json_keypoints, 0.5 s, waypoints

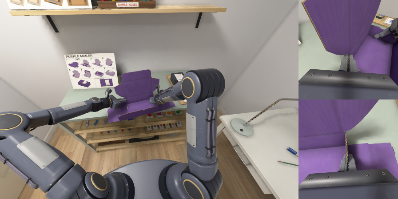R 587 -122 862, 59 10 -80, 16 -99 0, 3. L 594 120 896, 55 -66 -52, -77 -64 -1, 5. Base. Camera 51 -10 1470, 67 -8 -74, -12 -99 0
{"right": {"points": [515.8, -133.6, 958.3, 585.1, -110.9, 862.3, 588.7, -133.2, 862.3]}, "left": {"points": [528.1, 198.9, 958.2, 584.9, 112.4, 896.2, 603.9, 128.1, 896.5]}, "base": [0.0, 0.0, 0.000]}

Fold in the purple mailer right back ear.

{"right": {"points": [477.0, -115.9, 956.8, 549.3, -105.8, 861.0, 549.3, -125.9, 861.0]}, "left": {"points": [527.4, 198.6, 950.7, 585.7, 114.8, 886.9, 601.0, 127.6, 887.2]}, "base": [-0.2, 0.0, 0.000]}
